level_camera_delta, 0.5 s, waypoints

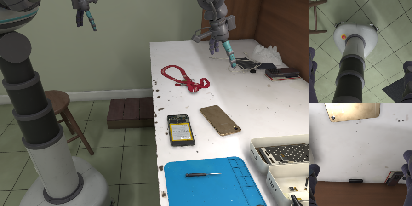R 177 245 578, 30 95 13, -30 -4 95, 83, tips 0 -48 96, 8 47 97, -8 47 97. L -264 236 885, 0 100 0, 73 0 -68, 83, tips 0 50 96, 8 -49 97, -8 -49 97. Camera 1208, -2 56 83, 100 3 0

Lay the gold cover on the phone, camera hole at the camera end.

R499612500500500500499t500500500i500499500m500499500 L500612500
